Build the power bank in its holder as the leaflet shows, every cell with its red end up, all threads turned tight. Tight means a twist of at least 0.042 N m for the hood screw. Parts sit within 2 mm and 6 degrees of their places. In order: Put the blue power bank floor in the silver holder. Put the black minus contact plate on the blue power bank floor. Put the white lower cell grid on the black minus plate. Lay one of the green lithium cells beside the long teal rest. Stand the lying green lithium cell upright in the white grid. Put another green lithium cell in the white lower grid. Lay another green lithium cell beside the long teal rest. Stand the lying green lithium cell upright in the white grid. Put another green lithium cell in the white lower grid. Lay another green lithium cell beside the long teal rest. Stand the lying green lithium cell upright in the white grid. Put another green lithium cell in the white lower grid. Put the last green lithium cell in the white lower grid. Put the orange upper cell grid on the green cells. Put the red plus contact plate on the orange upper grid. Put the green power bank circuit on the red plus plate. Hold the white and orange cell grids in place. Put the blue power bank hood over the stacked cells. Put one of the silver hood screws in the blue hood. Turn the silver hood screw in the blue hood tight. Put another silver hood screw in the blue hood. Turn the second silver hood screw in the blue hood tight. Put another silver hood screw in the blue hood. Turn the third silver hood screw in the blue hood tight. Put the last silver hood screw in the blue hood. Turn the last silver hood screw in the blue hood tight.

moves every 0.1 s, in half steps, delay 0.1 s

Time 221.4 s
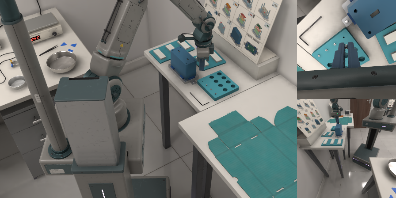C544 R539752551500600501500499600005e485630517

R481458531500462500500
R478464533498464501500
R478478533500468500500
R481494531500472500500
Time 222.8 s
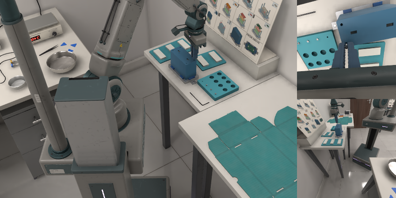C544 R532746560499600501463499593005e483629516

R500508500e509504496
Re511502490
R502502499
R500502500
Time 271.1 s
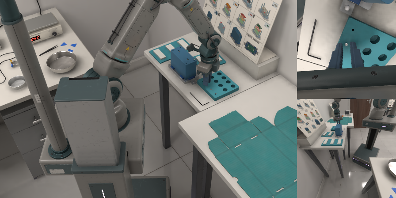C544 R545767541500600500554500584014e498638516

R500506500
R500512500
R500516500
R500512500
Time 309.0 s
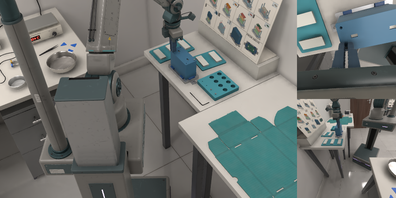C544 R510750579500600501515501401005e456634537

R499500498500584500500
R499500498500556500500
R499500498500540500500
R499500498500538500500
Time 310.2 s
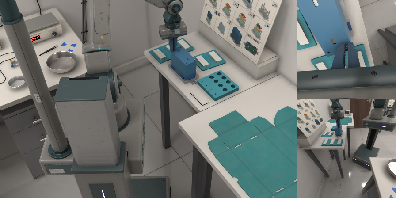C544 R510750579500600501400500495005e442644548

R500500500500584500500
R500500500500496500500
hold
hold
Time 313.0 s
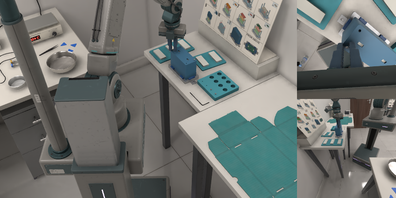C544 R510750579501600501595500468011e465631531

hold
R500500500500500500497
hold
hold
R499500498500500500504
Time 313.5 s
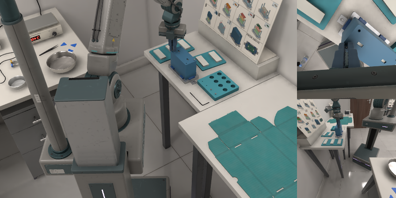C544 R510750579501600501595500467005e465631531

hold
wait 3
R500500500499542503500
R500500500501582502500
R500502500500600500500
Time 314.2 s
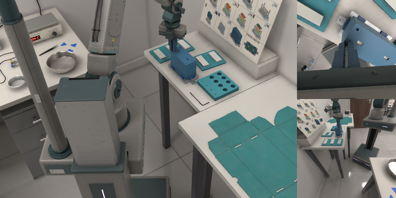C544 R510750579500600501582501442005e463632532

R499502498500600500500
R500502500500600500500
R502502499500602500500
R502502499500602500500
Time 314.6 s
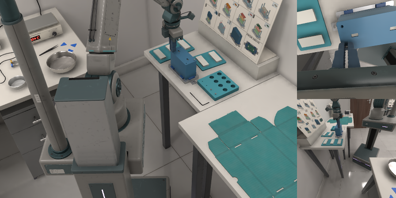C544 R510750579500600501522501402005e457634537

R502502499500602500500
R501502497500600500500
R499502498502600499500
R499502498502602499500
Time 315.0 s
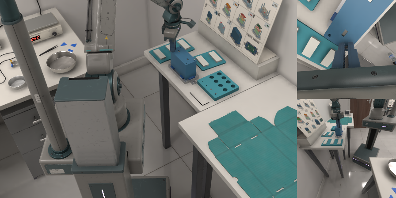C544 R510750579500600501451501413005e451637541

R499502498500602500500e467524529
R500502500501600502500
R500502500501600502500
R499502498500602500500
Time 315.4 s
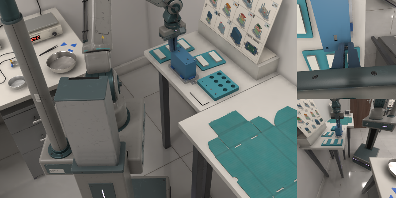C544 R510750579500600501405501468005e445642545

R500502500500594500500
R500502500500560500500
hold
hold
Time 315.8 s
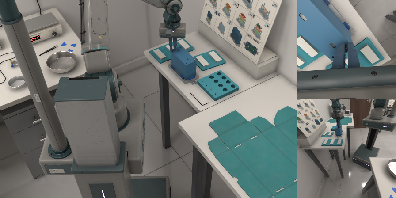C544 R510750579500600501401500513005e441645548

hold
R500502500500500500510
R500502500500500500507
hold
hold
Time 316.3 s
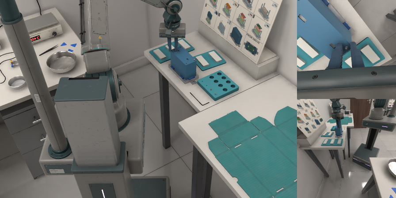C544 R510750579500600501401500513012e441645548

R500498500500476500500
R500498500500436500500e512488488
R502496499500408500500
R500496500499398498500
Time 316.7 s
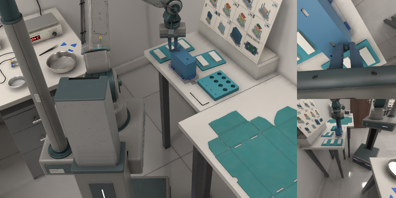C544 R510750579500600501401500483012e444643546

R500494500499396498500
R500496500500394500500
R500496500498396501500
R502496499499396498500
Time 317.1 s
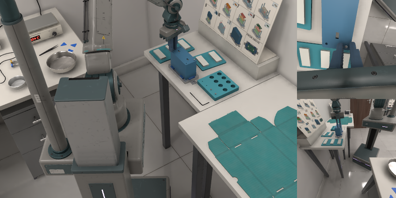C544 R510749579500600501440501420012e450637541

R500496500500396500500
R500496500500396500500
R501496502500396500500
R498496501499396498500
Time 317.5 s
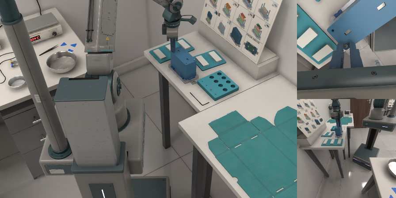C544 R510748579500600501511501401012e457633535

R499496498497396499500
R499496498498396501500e523490483
R500496500500396500500
R500496500500396500500
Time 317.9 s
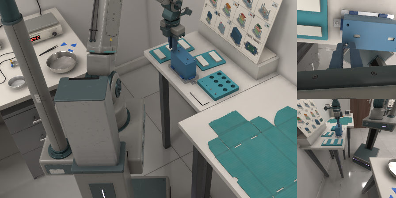C544 R510747579500600501577501436012e462631531

R500498500500418500500
R501498502500460500500
R500500500
hold
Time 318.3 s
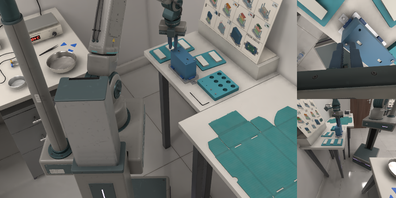C544 R510747579500600501597500477012e465630529

R499500498500500500500
R500500500
hold
R502496499500498500500
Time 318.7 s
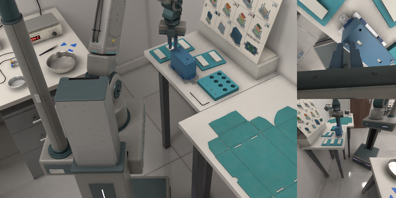C544 R510747579500600501597500477012e465630529

R503486496500492500500
R511478486500484500500
R522474472500474500500
R532478461500468500500
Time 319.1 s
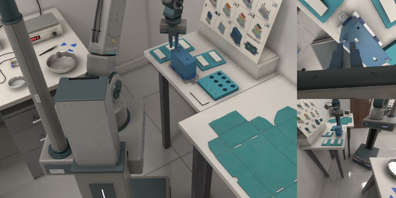C544 R512743576500600501599500488012e466628525

R540486453500462500500
R543494449500460500500
R543502447500462500500
R542506447500462500500
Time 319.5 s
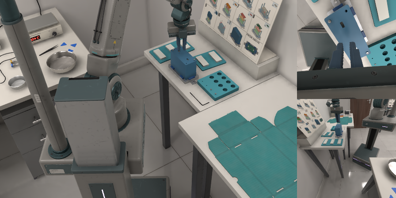C544 R521741566500600501599500516012e472626519

R542510447499460498500
R542514447497460499500
R542516447498462501500
R541520450500462500503
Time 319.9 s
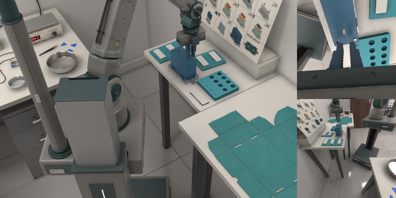C544 R530744555500600500590500544012e478626515

R543522449500460500500
R539526451500460500500
R540528453500462500500
R538532454499462498500
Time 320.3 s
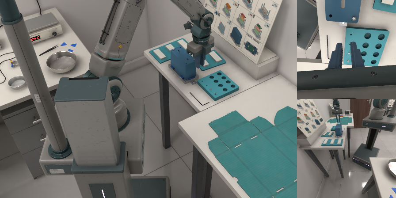C544 R539750545499600501574500567015e487628511

R537536456499460498500
R532544461500460500500
R530548466500462500500
R522548472500466500500
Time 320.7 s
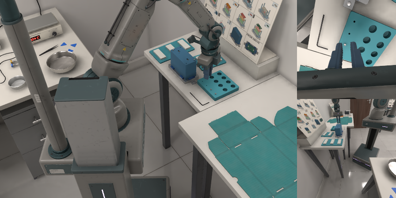C544 R547758536500600500552500585015e496632508

R516546482500470500500
R508538489501476497500
R504528494501484497500
R499516498500490500500
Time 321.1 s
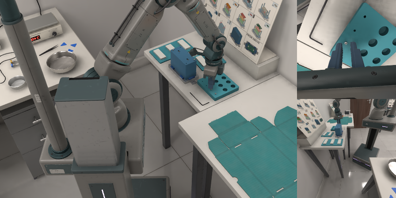C544 R549767534501600501536499593015e503637507

hold
hold
hold
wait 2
R500506500
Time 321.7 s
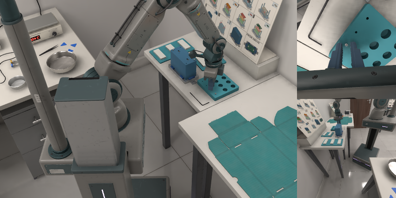C544 R549767534500600501534499594015e503637507

R500512500
R500514500
R500512500
hold
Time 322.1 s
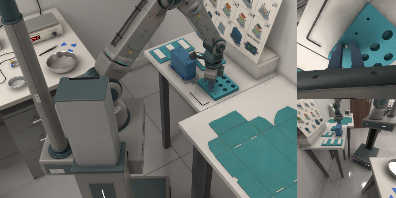C544 R549770534500600501534499594015e505639508

R500502500
hold
hold
R500500500500500500485
hold
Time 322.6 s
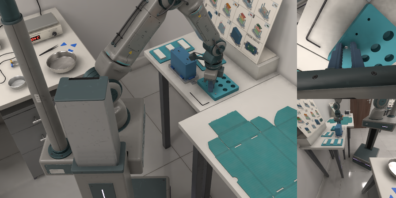C544 R549770534500600501534499594006e505639508

hold
hold
R500492500
R500478500
R497466499500494500500e479480497
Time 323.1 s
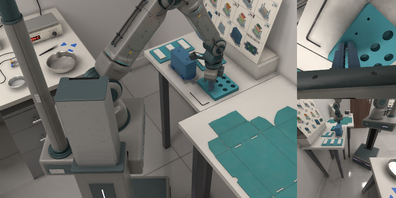C544 R549768534500600501534499594005e504638508

R496464502500486500500e477478493
R493462508500476500500
R486458513500468500500
R478456519500462500500
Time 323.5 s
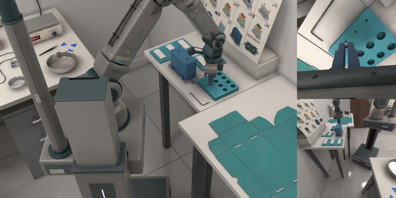C544 R547760535500600501519499598005e499633505

R472460524500460500500
R469464528500462500500
R467468529500462500500
R465470529500462500500
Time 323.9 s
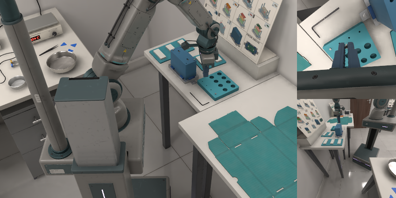C544 R541752540501600501490499600005e493628503

R463474530498462501500
R462476533501462502500
R463478535501462502500
R462480533500462500500
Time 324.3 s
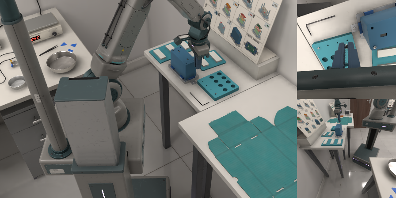C544 R533747547500600501463499593005e489625502

R461484534500462500500
R462490533500464500500
R470496530500470500500e500498500
R479504521500478500500e509502496
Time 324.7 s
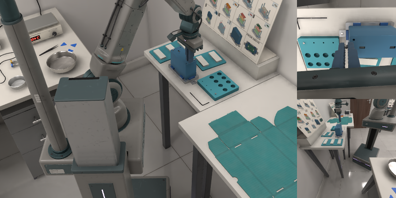C544 R525744554500600501441499580005e486624502

R489510510501486502500e514506496
R495512504e513506499
R498506501500498500500e506504499
R500502500
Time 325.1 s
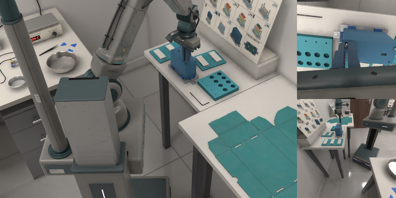C544 R524746555499600501436499576005e489625502

hold
hold
hold
R500502500
R500506500
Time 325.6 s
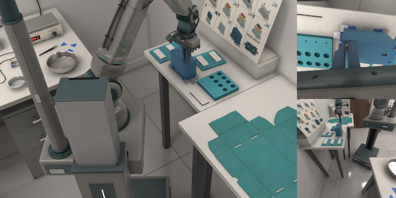C544 R524746555500600501436499576005e489625502

R500506500
R500504500
R500502500
R500502500
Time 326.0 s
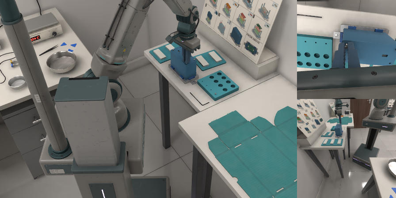C544 R524747555500600501436499576005e489626502

R500502500
R500504500
R499506498
R499508498
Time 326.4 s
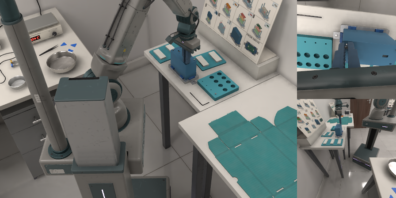C544 R524748555500600501436499576005e490626503

hold
R498502501
hold
hold
R498502501500546500500
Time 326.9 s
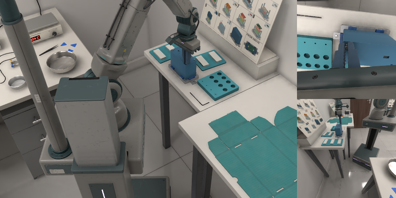C544 R524749555500600501436499577005e490626503

R498502501500592500500
R498500501500614500500
R500500500500616500500
R500500500500616500500
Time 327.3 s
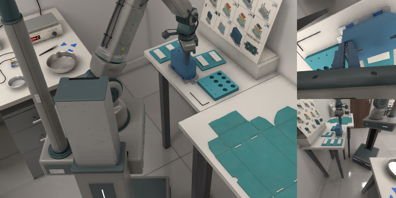C544 R524749555500600501504499600005e485626507

R500500500500614500500
R500500500501614502500
R498500501501616502500
R498500501500616500500
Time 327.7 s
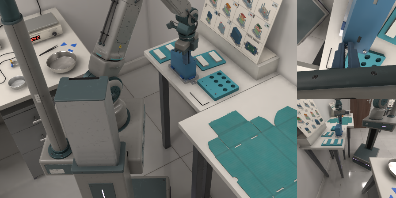C544 R524749555500600501577500564005e481626512

R498500501500614500500
R500500500500614500500
R500500500501614502500
R500500500501614502500
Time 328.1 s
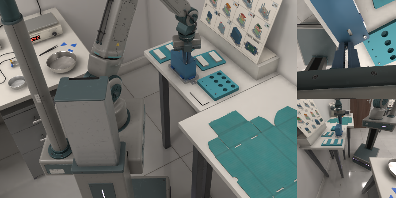C544 R524749555500600501599500486005e476626517

R500500500500614500500
R498500501500616500500
R498500501501616502500e473508532
R498502501501614502500
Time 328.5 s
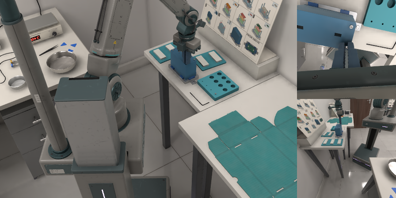C544 R524749555500600501556501417005e471627522

R500502500500614500500
R500502500500614500500
R498502501501614502500
R498502501501614502500
